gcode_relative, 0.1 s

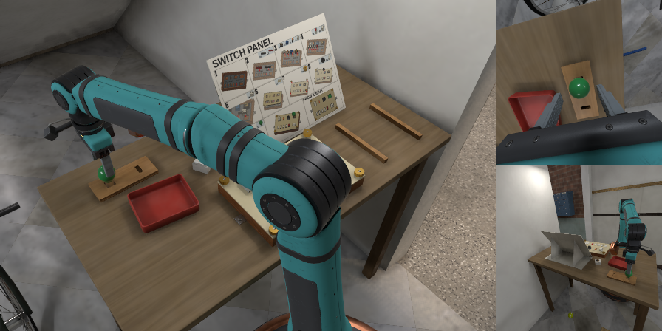R 724 22 931, 0 0 -100, 98 -22 0, 64. Base. Camera -13 387 1710, 42 -55 -72, -78 -62 2

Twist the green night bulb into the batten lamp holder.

G91 G1 X-0.3 Y-0.3 Z-5.0
